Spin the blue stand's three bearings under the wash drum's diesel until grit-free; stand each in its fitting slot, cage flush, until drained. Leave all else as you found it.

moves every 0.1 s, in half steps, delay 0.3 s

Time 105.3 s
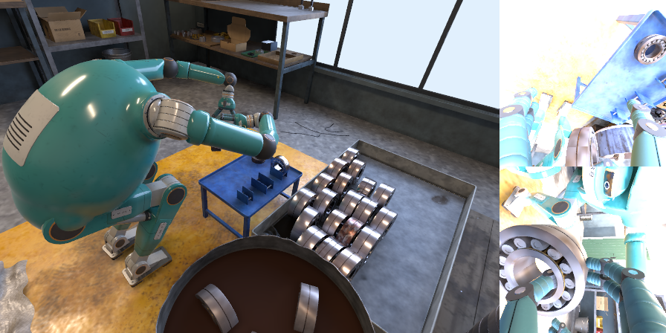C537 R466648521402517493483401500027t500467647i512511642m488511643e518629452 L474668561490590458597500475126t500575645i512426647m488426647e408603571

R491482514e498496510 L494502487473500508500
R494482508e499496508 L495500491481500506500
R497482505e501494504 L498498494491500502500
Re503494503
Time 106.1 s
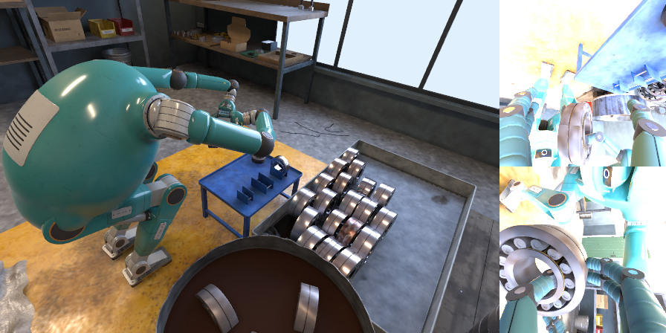C537 R463647526402516494484401499027t500467647i512511642m488511643e517629455 L472669556483571431597500476126t500575645i512426647m488426647e418610561

R500480500 L499496498
R500476500
R500476500 L499496498
hold
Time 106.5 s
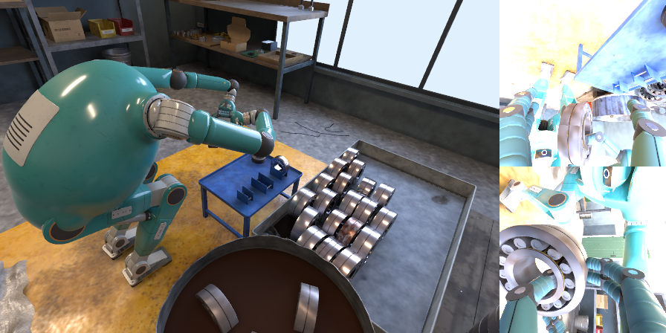C537 R463647526402517494484401499027t500467647i512511642m488511643e517629455 L472669556483571432597500476126t500575645i512426647m488426647e418610561

hold
hold
Lt500505498i500495498m500495498
Lt500514492i500486493m500486493
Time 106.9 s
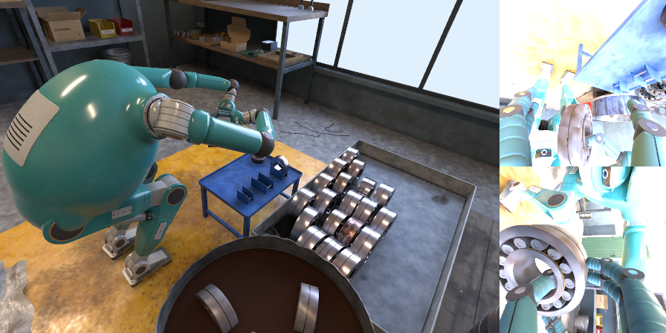C537 R463646525402517494483401499027t500467647i512511642m488511643e517628455 L472668556483571432597500476126t500575645i512426647m488426647e417610562

Lt500522485i500477486m500477486
Lt500522483i500477484m500476484
Lt500515486i500483487m500483487
Lt500508492
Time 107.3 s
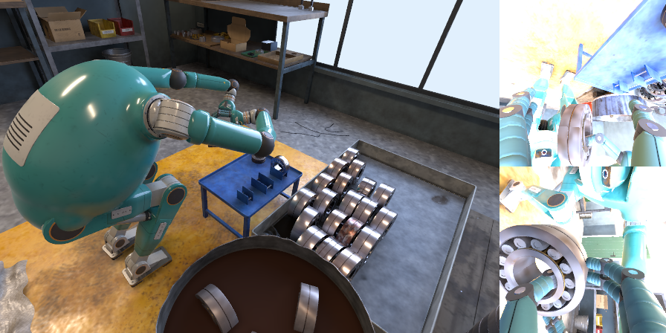C537 R463646526402517494483401499027t500467647i512511642m488511643e517628455 L472668556483571432597500476126t500583642i512418643m488418643e417610562

hold
hold
hold
B500499495
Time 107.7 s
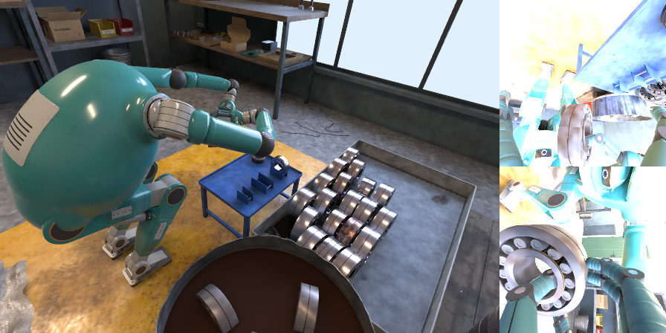C537 R463646526402517494483401499027t500467647i512511642m488511643e517628455 L472668556483571432597500476126t500601626i512399629m488398629e417610562

B501497488
B501494479
B501492470
B501491462
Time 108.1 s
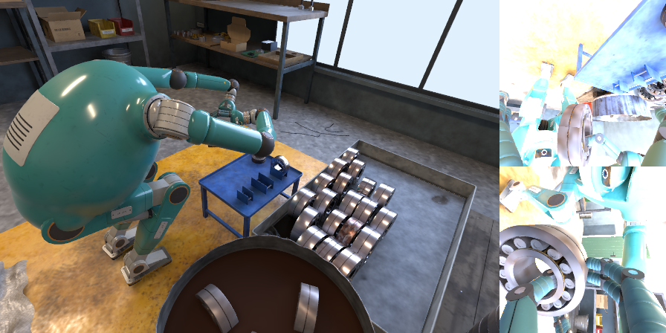C537 R464646525401516495484401499027t500467647i512511642m488511643e518629452 L473668555482571432597500475126t500602625i512399629m488398629e420610561

B501489455
B502487448
B502485441
B502484435
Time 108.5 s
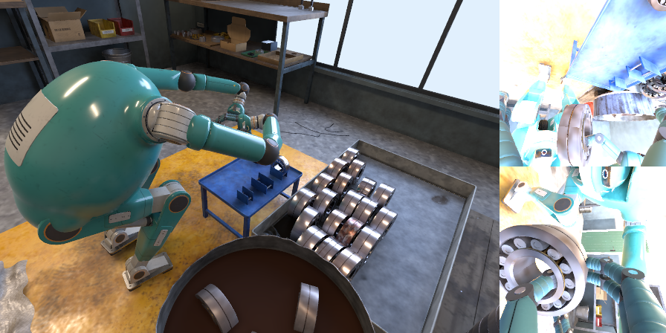C537 R475646514401516505484401501027t500467647i512511642m488511643e522628434 L487668543475571434594500465126t500602625i512399629m488398629e437610553

B502482431
B502481426
B502481423
B502480421
